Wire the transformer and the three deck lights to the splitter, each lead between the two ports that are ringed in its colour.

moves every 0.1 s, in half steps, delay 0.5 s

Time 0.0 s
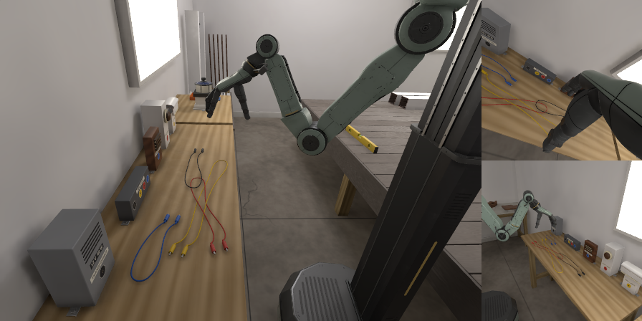C529 R488576476500600500400500505115t519487648i527625649m505626650r484626645e564588458

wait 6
Ri499500500m500494500r500499500
Ri496500500m500466495r500479501
Ri494500499m501437471r500444487
Ri494500499m502438450r502426452
Rm503462447r503447440
Rr503477452
Rm501497487
Rm500499496r500499492
Rr500501495
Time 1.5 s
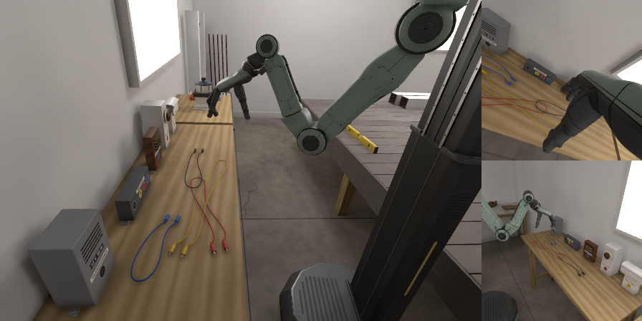C529 R488576476500600500400500506089t519487648i522625649m506565624r484570632e564588458

Rr500501496
R500496500
R500484500e500484500
R500468500e502468499
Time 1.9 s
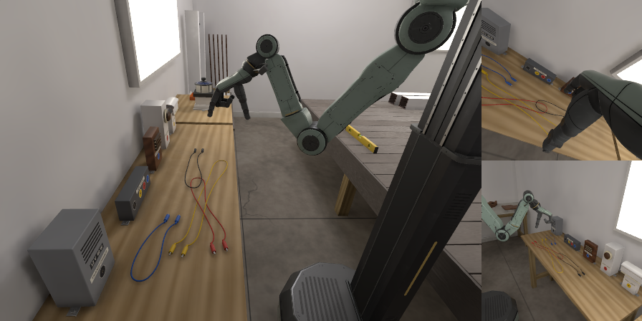C529 R488576476500600500400500506083t520487647i520625648m508553591r487548584e564588458

R500456500e498458501
R502450499e492456503
R500452500e494458502
R500458500e498460501
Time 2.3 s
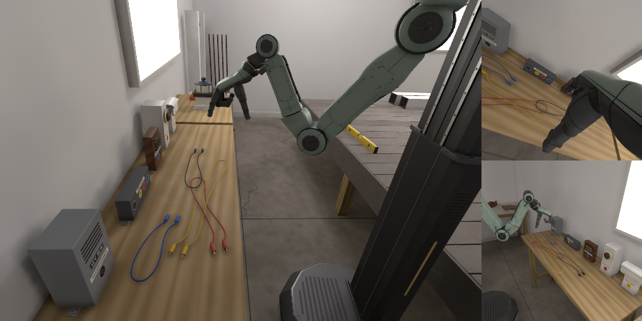C529 R488575476500600500400500505083t520487647i520625648m508552590r487549580e564587458

R500464500e502462499
R500470500e506464498
R500482500e509474496
hold
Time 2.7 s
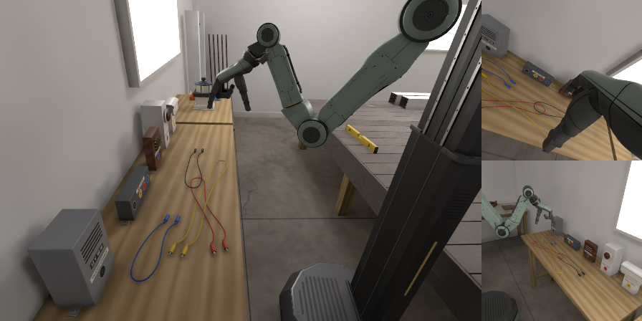C529 R488564476500600500400500505083t520487647i520625648m508552590r487549580e563578459

R500500500
hold
hold
hold
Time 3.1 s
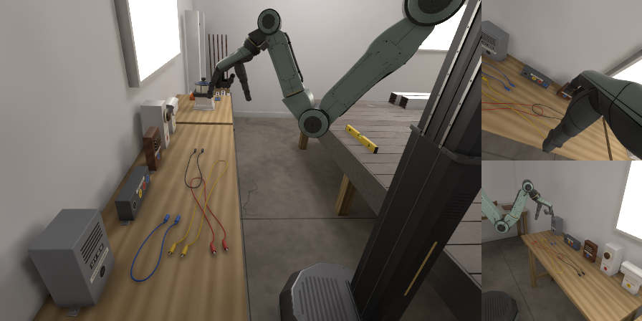C529 R488558476500600500400500505083t520487647i520625648m508552590r487549580e564570458

hold
hold
B500500507
B500500521
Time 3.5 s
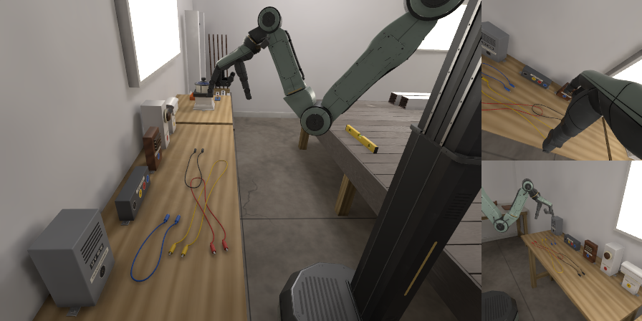C529 R488558477500600500400500505083t520487647i520625648m508552590r487549580e564570458

R499500498 B500500536
R499500496 B500500546
B500500551
R501500497 B500500550
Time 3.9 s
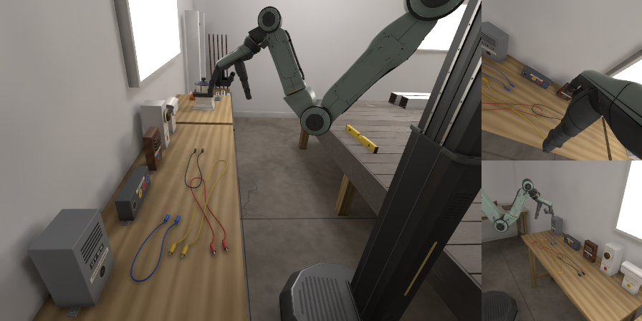C529 R488558476500600500400500505083t520487647i520625648m508552590r487549580e564570458

B500500544
B500500533
B500500518
R501498504 B503500504
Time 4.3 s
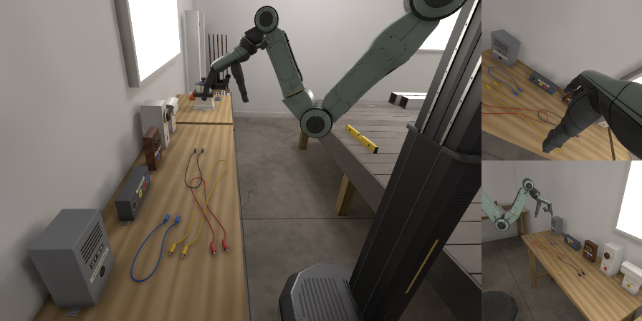C529 R484558459500600500400500494083t520487647i520625648m508552590r487549580e562570449

B511500496
B522500492
B534500489
R491506497 B543499486
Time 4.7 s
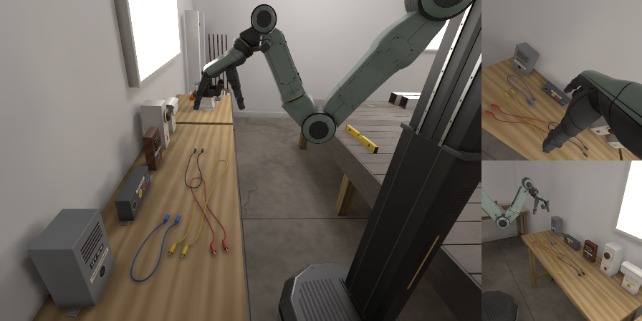C529 R482558441500600500402500482083t520487647i520625648m508552590r487549580e561570441

B550499483
B554499484
B556499484
B555499483
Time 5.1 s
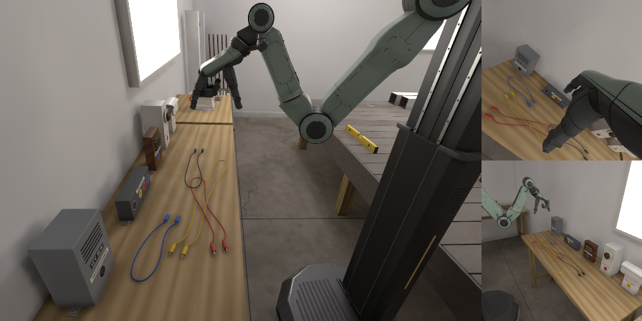C529 R477557443499600500401499483083t520487647i520625648m508552590r487549580e552570441

B551499485
B544499487
B535500490
B525500493
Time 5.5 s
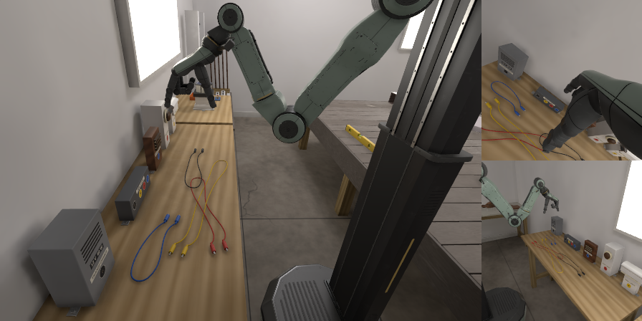C529 R454558446500600500401500488083t520487647i520625648m508552590r487549580e529570442

B513500495
hold
hold
hold
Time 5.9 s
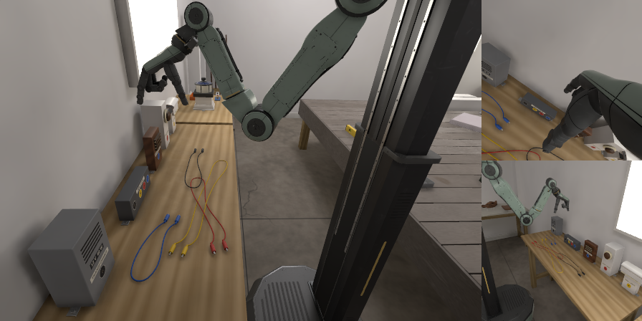C529 R433558451500600500400500493083t520487647i520625648m508552590r487549580e510570443

hold
hold
hold
hold
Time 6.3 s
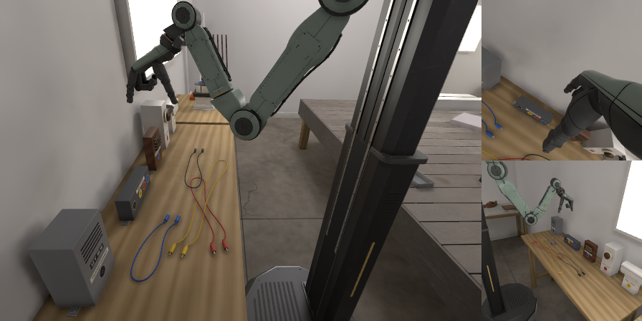C529 R429558452500600500400500494083t520487647i520625648m508552590r487549580e507570443

hold
hold
hold
hold
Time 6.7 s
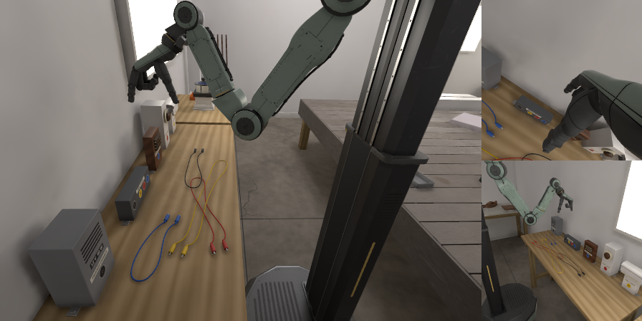C529 R429558453500600500400500494083t520487647i520625648m508552590r487549580e507570443

hold
hold
hold
R503514493498512501500t500503501i499491502
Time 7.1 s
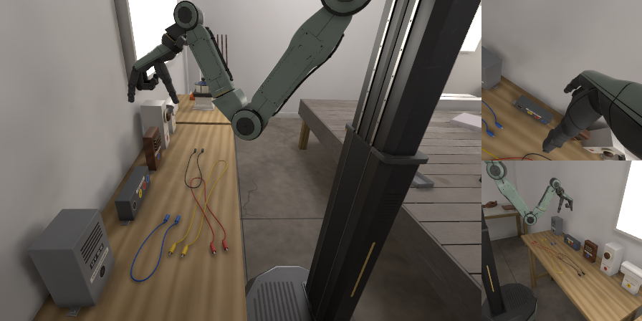C529 R430558453500600500400500494083t520487647i520625648m508552590r487549580e507570443

R505532487497526499500t500506501i499487502
R511546480496538501500t500509501i500485501
R513552477494544502500t500510500i500488500
R514558474494548502500t500510500i500489500
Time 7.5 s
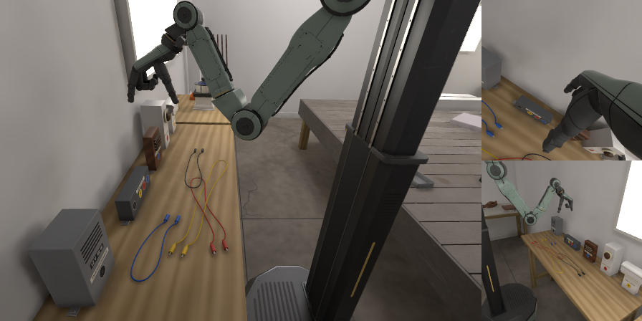C529 R429558453500600500400500494083t520487647i520625648m508552590r487549580e507570443

R512560472494550502500t500511500i500490494
R512562472495550503500t500511500i501489488
R514562474495550503500t500510497i502490483
R514560474495550503500t500511491i502491486
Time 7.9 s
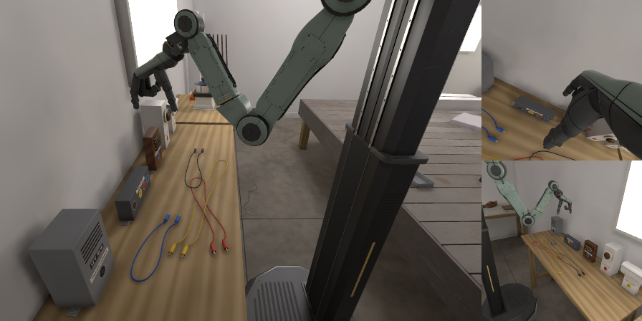C529 R431567449499600496402500520065t520496649i520609650m508552590r487549580e516576436

R512560472496550505500t501511484i502491492
R512562472496550505500t502510483i501496497
R511560473495550506500t502509488i501497499
R511560473495552506500t501509495i500496500
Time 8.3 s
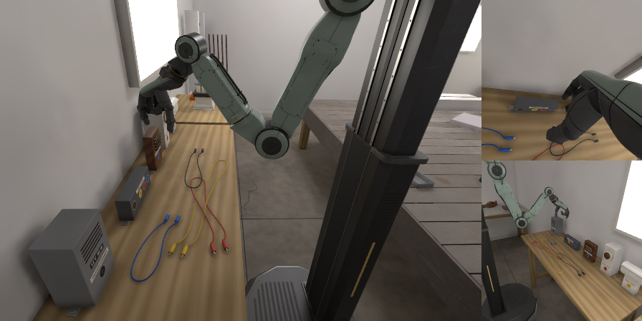C529 R434579443496600493414500552047t520508649i520595641m508552590r487549580e529581428

R512562472496552505500t499501502i500497499
R512562472497550507500t500508500i502489496m500500497r500500497
R511560470497550507500t500497499i500499500m501500500r499500500
R512560472499550506500t501500498m500500501r500500501
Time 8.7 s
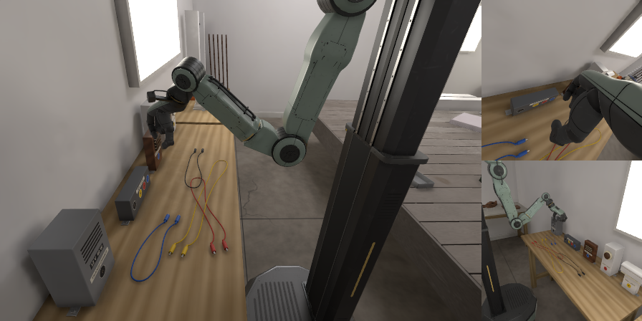C529 R436593437489599492440500580029t522522632i522586630m508552590r487549580e537582425

R511560473500550507500t501501499m500500502
R510560472500550507500t501508497i501494498m500500499r500500499
R510560472500550507500t501517494i503484493m500499496r500500496
R510560472499550506500t500501500i500501501m500500501r500499500
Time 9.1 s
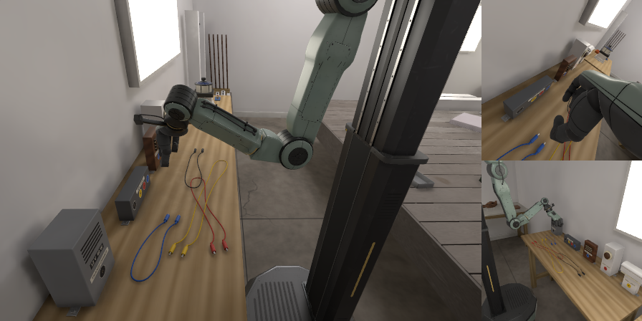C529 R439608430481598496481500598017t522529630i524578628m508552588r487549578e538583422

R510560472499552506500m500500502r500500502
R510560472502552506500t499492503
R510560472502550506500i499504501
R509558474502548506500
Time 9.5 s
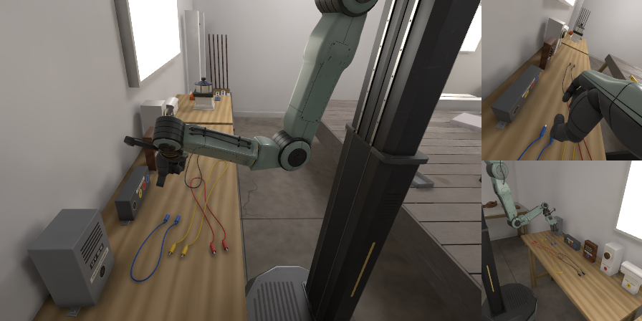C529 R441622424475597506519499598010t523535627i524575628m508552588r486549578e533581418

R509552477503546505500
R508542480502536503500
R507530486501526502500
R504516492500514500500
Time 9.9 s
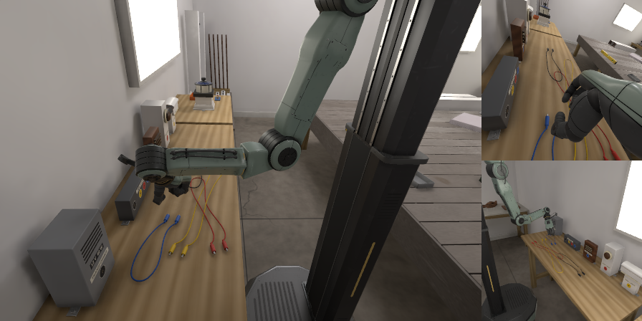C529 R443635418475595517555500583017t522531628i523582631m508552590r486549580e523578413

hold
R500500500497500499500
hold
hold
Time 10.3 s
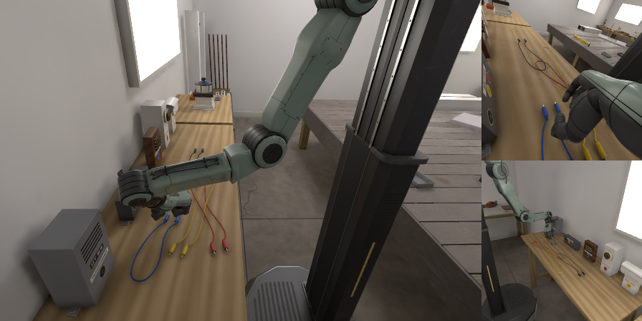C529 R445644415478594526575499566017t522531628i523582631m508552590r486549580e514573408

hold
hold
hold
hold
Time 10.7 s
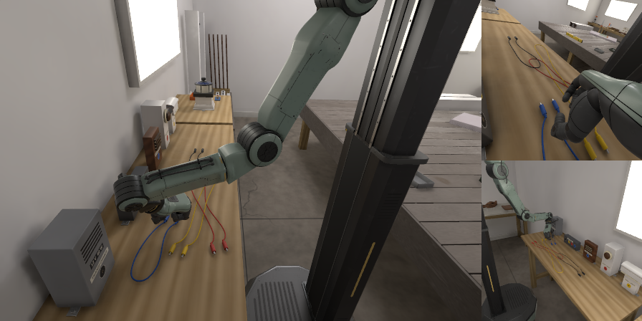C529 R445645414479594527578500563017t522531628i523582631m508552590r486549580e513573408

hold
hold
R487516516
R472534534
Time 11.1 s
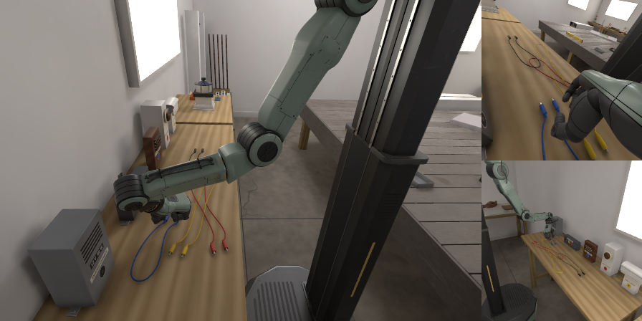C529 R445646414479594527578500563017t522531628i523582631m508552590r486549580e513573408

R468546541498498501500
R470550537
R481546522500498500500
R493536507
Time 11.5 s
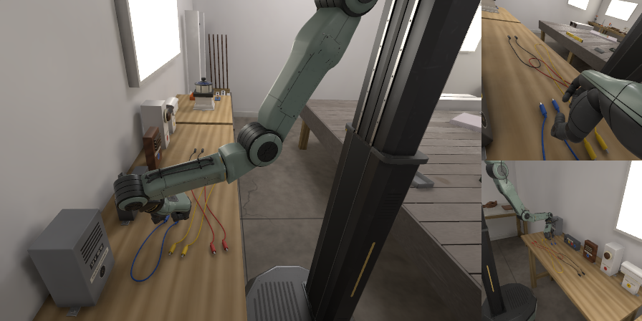C529 R444647416479594527578500563017t522531628i523582631m508552590r486549580e512572408

R500520500
Rt500499501
hold
Rm500500499
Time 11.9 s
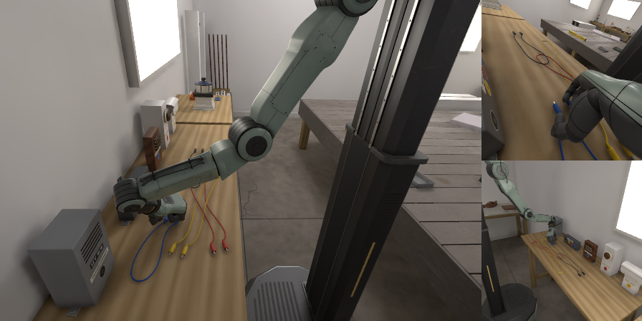C529 R438656423478594526577500564017t522531628i523582631m508552590r486549580e502567409

Rt500498502
Ri500501501
Rt499498502
hold
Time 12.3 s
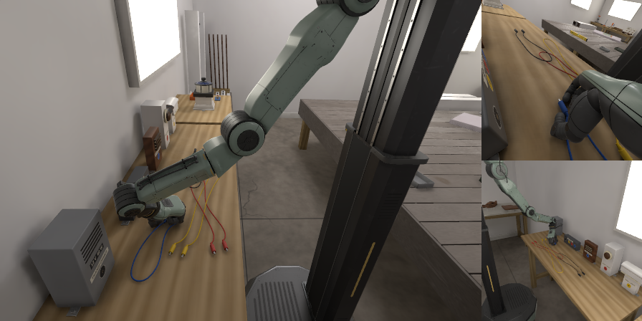C529 R438658423479594526577499564017t523531628i523582630m508552590r486549580e500566408

hold
Rt499497502
hold
hold
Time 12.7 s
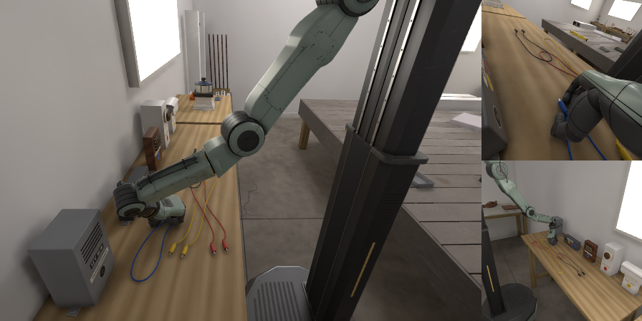C529 R438658423479594526577500564017t523531628i523582630m508553589r486549580e501566408

R500510500t499502501i500497501
R500506500t499504500i500496500
Ri500495500
R503506501i501495500
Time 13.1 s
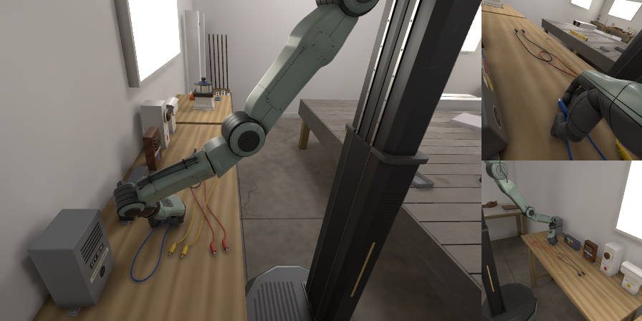C529 R438658423479594526577500564017t523531628i523582630m508553589r486549580e501566408

Rt500502500i501495500m500500501
Rt500502500i501495500
Rt500503500i500495500
Ri500495500
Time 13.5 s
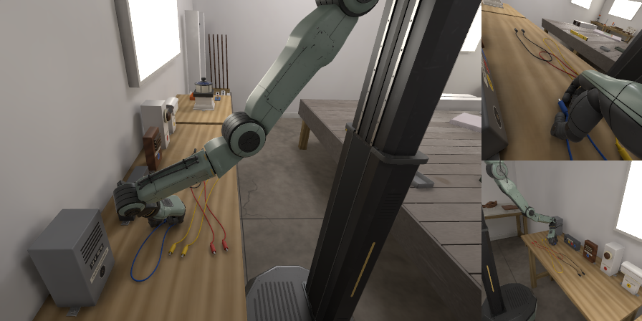C529 R437658423478594526577500564014t522533628i523579630m508552589r486549580e501567409

Rt499503500i500495500
Rt500499500i500499499
Rt500503499i501497498m500500498r500500497
Rt500506497i501495496m500500496r500500496
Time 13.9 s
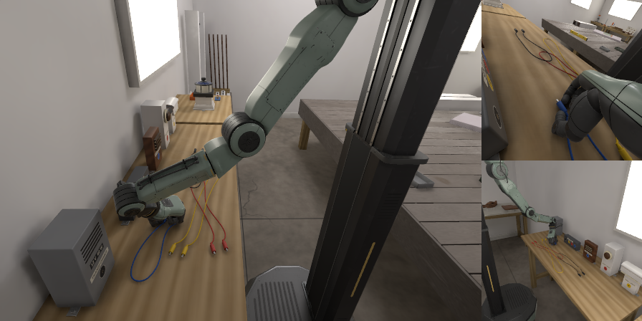C529 R438658423479594526577500564007t523536628i524573631m508552590r486549580e501566408

Rt500507497i501493496
Rt501507498i501493498m500500496r500500496
Rt501506499m500500496
R499502498i501494498r500500497
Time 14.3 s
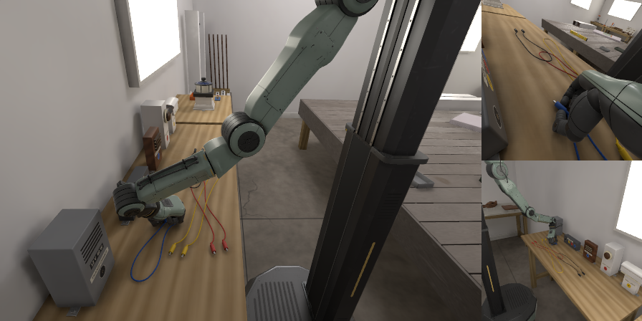C529 R438658423479594526577500564005t522537628i524570630m508552590r486549580e501566408

R500490500t501507498i501493497m500500496r500501497
R499476503498498501500i501492497m500500496r500501497
R497460514498492501500i501493497r500501497
R495448528501486502500t501506498i501494497m500500497r500501497
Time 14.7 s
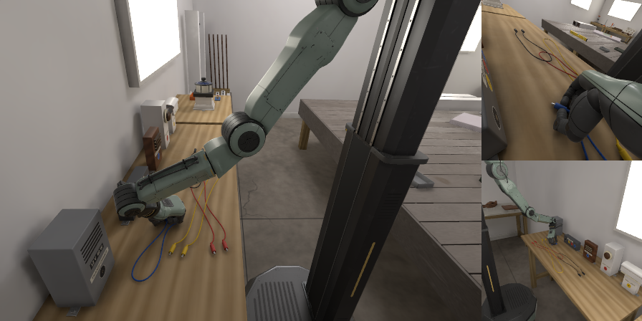C529 R438658423479594526577499564000t522541627i525567629m508553584r487549575e501566408

R492450549501474502500t501507497i501493496m500500497r500501497
R486456568500462500500t501508497m500501497
R483462582502456499500r500501498
R480470591503452501500
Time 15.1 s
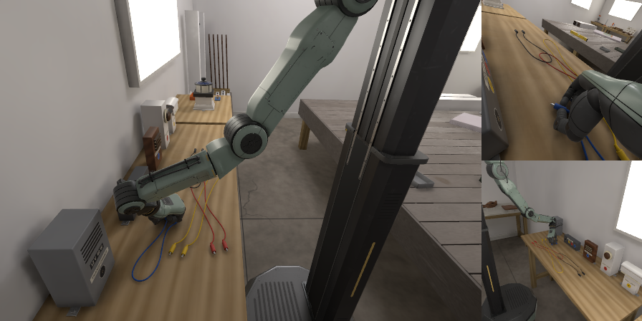C529 R437655424478594525576500565000t522541628i525566630m508553580r486550571e507570411

R480486596502450503500t502508497i502492496
R480502596502448503500
R481514593502448503500
R481524590501450502500
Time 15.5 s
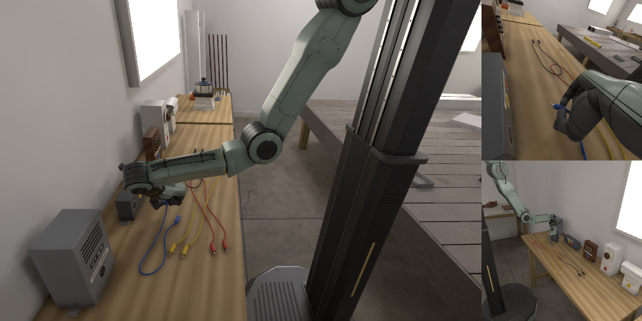C529 R434643438472595517556501583000t522541628i525566630m508553576r486551568e519577418

R484526579503458501500
R487522562504466502500
R493516539502478503500
R497506517
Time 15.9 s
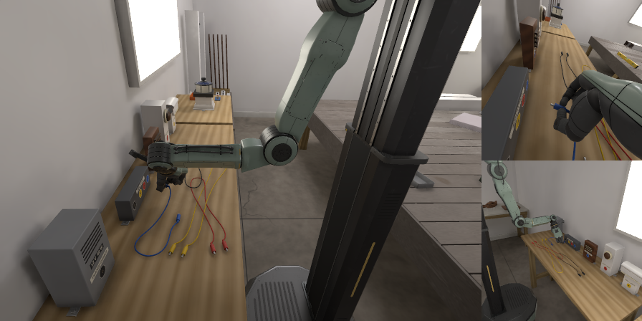C529 R430643458467594505520502598000t522541628i526566631m508554576r486551567e532581426

Rt501506498i500493496
R500500500t501503499i500496498m500501499
Ri500497498
Rm501500500r500500501
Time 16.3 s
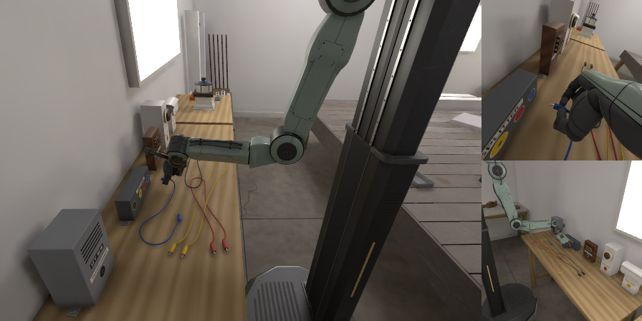C529 R427648470467594498496501600000t522541628i526566631m508554576r486551567e536582429

Rm500499501
Rt501503499
hold
hold
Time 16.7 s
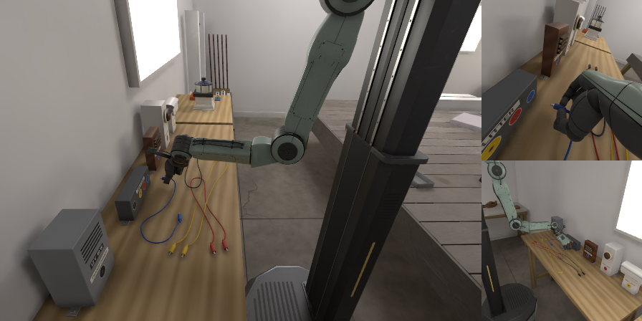C529 R427648472466594498494500600000t522541628i525566631m508554576r486551567e536582429

hold
R484500498500498500500
R469502497
R459502497501498497500
